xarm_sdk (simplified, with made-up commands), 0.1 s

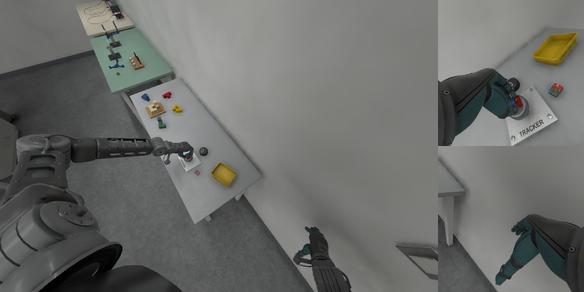R 413 -268 122, -1 0 -100, 100 0 -1, 96, tips 15 -12 123, 21 106 124, 4 106 125, -13 107 122. L 427 446 76, 6 0 -100, -93 36 -5, 18, tips 14 -30 125, 24 -63 125, 7 -63 126, -10 -43 56. Base. Head 37 59. Camera 214 41 875, 41 31 -86, 60 -80 0
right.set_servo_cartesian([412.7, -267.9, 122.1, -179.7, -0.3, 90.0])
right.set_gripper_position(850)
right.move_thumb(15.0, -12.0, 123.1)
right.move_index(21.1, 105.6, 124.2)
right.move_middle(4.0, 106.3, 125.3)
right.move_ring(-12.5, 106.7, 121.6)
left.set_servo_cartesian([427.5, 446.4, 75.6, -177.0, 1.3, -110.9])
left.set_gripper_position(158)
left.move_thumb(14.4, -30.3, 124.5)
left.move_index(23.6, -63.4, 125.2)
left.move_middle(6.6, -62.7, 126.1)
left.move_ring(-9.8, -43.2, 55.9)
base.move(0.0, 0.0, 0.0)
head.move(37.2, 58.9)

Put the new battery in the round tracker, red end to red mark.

right.set_servo_cartesian([412.7, -267.7, 122.3, -179.7, -0.3, 90.0])
left.set_servo_cartesian([427.5, 446.4, 83.6, -177.1, 1.3, -110.9])
left.set_gripper_position(202)
left.move_thumb(14.4, -26.3, 124.5)
left.move_index(23.6, -66.4, 125.1)
left.move_middle(6.6, -65.7, 126.1)
left.move_ring(-9.8, -42.8, 55.8)
